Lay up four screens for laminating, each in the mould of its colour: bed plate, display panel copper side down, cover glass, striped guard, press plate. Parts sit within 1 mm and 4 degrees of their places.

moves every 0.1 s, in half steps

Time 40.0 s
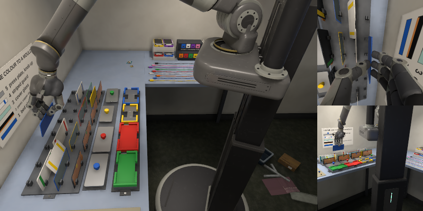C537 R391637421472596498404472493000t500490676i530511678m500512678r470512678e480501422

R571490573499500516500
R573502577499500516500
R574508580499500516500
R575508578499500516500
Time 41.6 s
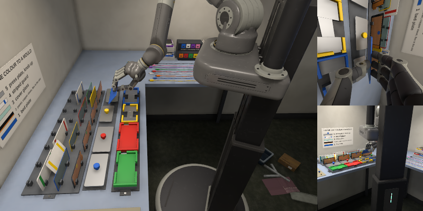C537 R453647487428569495431428495000t500490676i530511678m500512678r470512678e525505512

R561532565499500514500
R556528558499500510500
R551522550499500508500
R545518543500500506500
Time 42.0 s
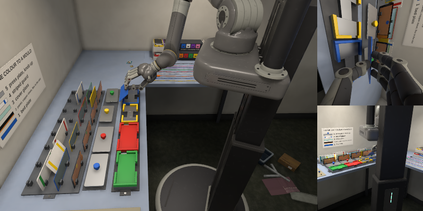C537 R466653500422563494437422495000t500490676i530511678m500512678r470512678e541515522

R534514535500500504500
R522510524498500504500
R511504513
hold
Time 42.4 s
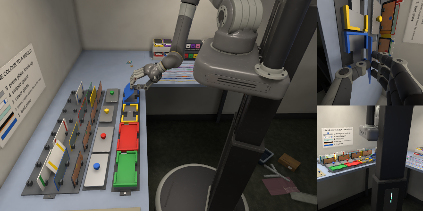C537 R471655506421560494440420496000t500490676i530511678m500512678r470512678e547518524

hold
hold
Rt500511495i500491496r500493497
hold
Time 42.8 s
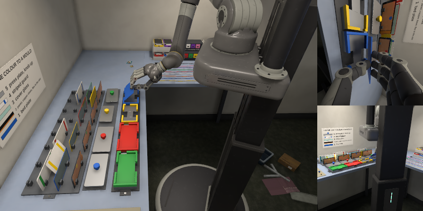C537 R471655506421561494440420496000t500490676i530511678m500512678r470512678e547518524

hold
R502500498500502496500
R504502498498504494500
R502510498
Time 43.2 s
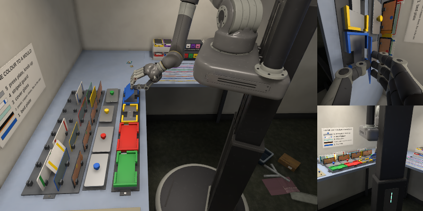C537 R472656505422562495438422497000t500490676i530510678m500511678r470512678e546517524

R500518500
R498520500
R496518500
R494514500
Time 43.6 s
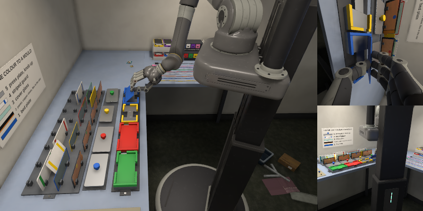C537 R471660505422563495437422498000t500490676i530510678m500511678r470512678e545521525

R494508500
hold
hold
hold
R500502500500500494500t500505498i500496499m500497499r500496499
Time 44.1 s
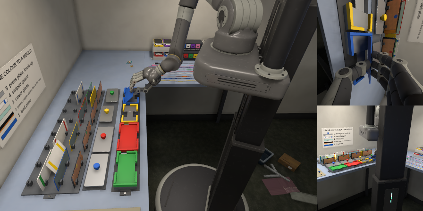C537 R471661505422563495437422498000t500490676i530510678m500511678r470512678e545522525

R502504500501500488500t500501500i500499500m500499500r500499500
R504506500501498482500t500499500i500502500m500502500r500502500
R504508500502498476500t500497500i500503500m500503500r500503500
R500510500502500472500t500496500i500504500m500504500r500504500
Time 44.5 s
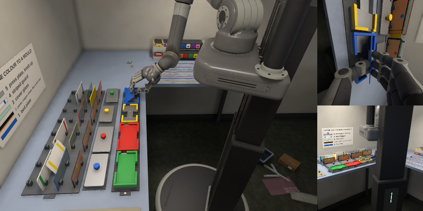C537 R472662505431572495428431496002t500488677i530512678m500513678r470513678e538516521

R496510500504500470500t500490499i500508500m500508500r500508500
R496512500504498470500t500487499i500510500m500510500r500510500
R498514500502498470500t500490499i500508500m500507500r500507500
R498518500502500470500t500494500r500503500
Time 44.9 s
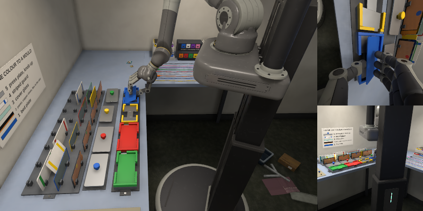C537 R472665505448585496415448494022t500477676i530521678m500522678r470522678e525509513

R498520500504500472500
R500516498503500482500
R504512498501500492500
R510506503500500496500
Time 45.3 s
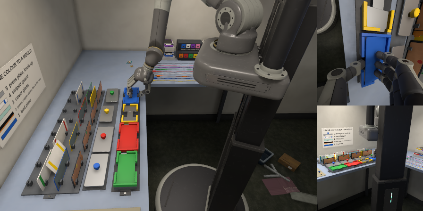C537 R472669505460592497408460494025t500475676i530523678m500523678r470523678e516508508

R510500503
R506492498500500498500
R504482498500500496500
R502466500500500494500
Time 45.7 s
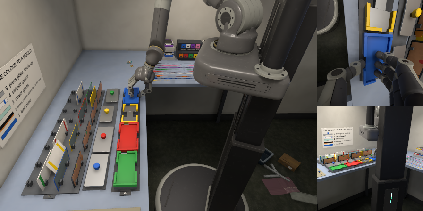C537 R474668505462593497408462494025t500475676i530523678m500523678r470523678e517506507

R497456492500500494500
R481458464500500494500
R462466437501500492500
R454478416501500492500
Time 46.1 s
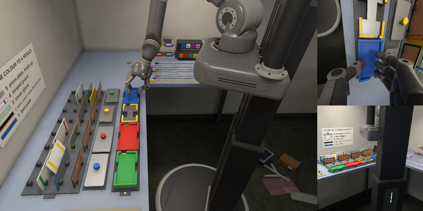C537 R470659498467594498406467494025t500475676i530523678m500523678r470523678e512497498

R452488410500500494500
R455494408500500494500
R452492410
R450492410500500496500
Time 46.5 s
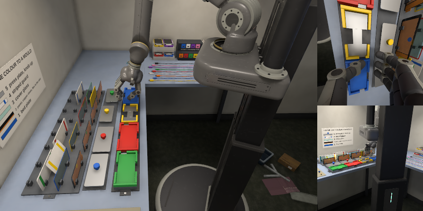C537 R461657481471596498405470494025t500475676i530523678m500523678r470523678e497493479

R453494408500500494500
R453494408500500494500
R452492410500500496500
R452492410500500496500
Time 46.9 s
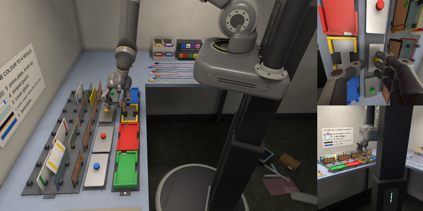C537 R449655458474597498404474494025t500475676i530523678m500523678r470523678e488492459

R452492410500500494500
R453492408500500494500
R453492408500500496500
R452494410500498496500
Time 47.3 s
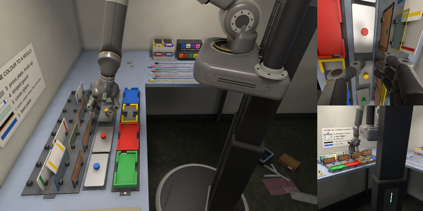C537 R439654438478598498403478494025t500475676i530523678m500523678r470523678e484492440

R452494412500498494500
R454496416
R459500427500500496500
R469508452
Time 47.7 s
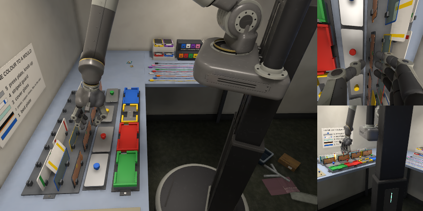C537 R429653420482598499402482493025t500475676i530523678m500523678r470523678e482495425

R478514476
R491512491
R498502498
R500498500
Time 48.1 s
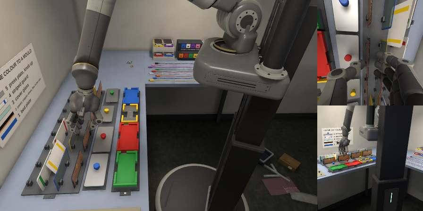C537 R426655417483598499402483493025t500475676i530523678m500523678r470523678e481498423

hold
hold
hold
R500504500t500505500i500495500m500496500r500496500
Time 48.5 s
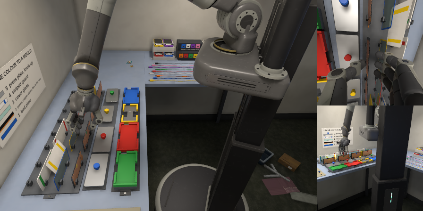C537 R426655417483598499402482493025t500475676i530523678m500523678r470523678e481498423

R500510500i500494500m500495500r500495500
R500514500t500505500r500495500
R500516500t500505500i500494500m500495500r500495500
R502514500t500505500i500494500m500495500r500495500
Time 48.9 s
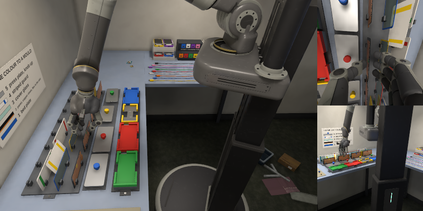C537 R426658417483598499402483493015t500480676i530517678m500518678r470518678e480501423

R502512500t500505500i500494500m500495500r500495500
R500508500t500505500i500494500m500495500r500495500
R500506500t500505500i500494500m500495500r500495500
Rt500505500i500495500m500495500r500494500
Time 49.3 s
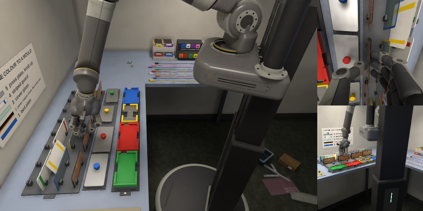C537 R426660417482598499402482493003t500485676i530510679m500512678r470512678e479502423

Rt500505500m500495500r500495500
Rt500502499i500498499m500500499r500499499
Rt500505497i500496498m500499499r500498498
Rt500508496i500494497m500497498r500497498
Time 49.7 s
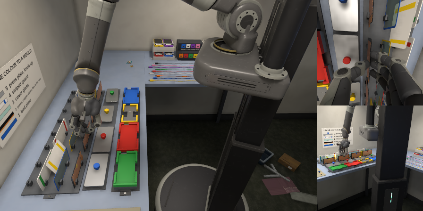C537 R426660417482598499402482493000t500488676i530508678m500509678r470509678e479502423

Rt500509495r500496498
R500500502t500509496i500493497m500496498
Rm500496499
R500500500
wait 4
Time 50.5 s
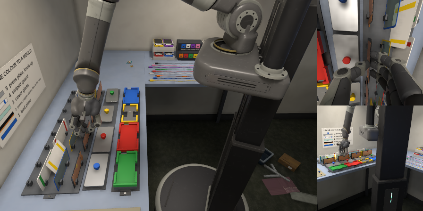C537 R426660417482598499402482493000t500488675i530508678m500509678r470509677e479502423

R500490498500500502500
R502474498500500504500
R506452496499500510500
R515440491499500516500
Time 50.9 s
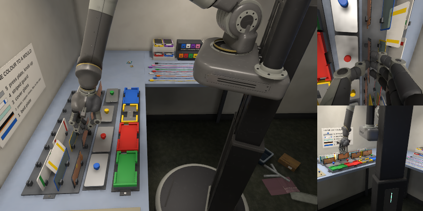C537 R426653416477597498403477493000t500488675i530508678m500509678r470509678e482497422

R538458475498500524500
R559486460498500530500
R568504449498500532500
R570510449500500534500
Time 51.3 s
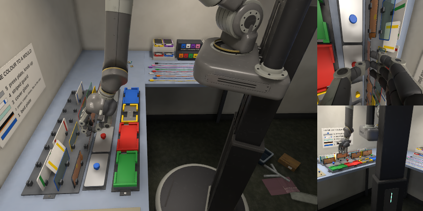C537 R439650407456590496410456494000t500488675i530507678m500509678r470509678e488490410

R570512451500500534500e515532401
R570512451498500534500e511548407
R570512449498500534500
R572514447499500536500
